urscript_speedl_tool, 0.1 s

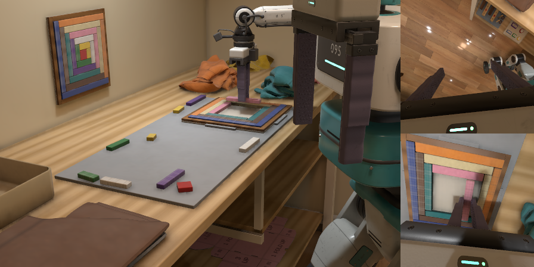R 132 447 1632, 0 100 0, 43 0 90, 20. L 145 206 585, 0 100 0, -19 0 98, 128. Base. Camera 507, -1 33 94, 100 2 0

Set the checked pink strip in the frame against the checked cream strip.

speedl(in_tool([0.000, 0.007, -0.004, 0.02, 0.01, 0.03]), a=5) # right
rq_move(233) # right
speedl(in_tool([0.000, 0.000, 0.000, 0.00, 0.00, 0.00]), a=5) # left
rq_move(0) # left
set_base([0.000, 0.000, 0.00])
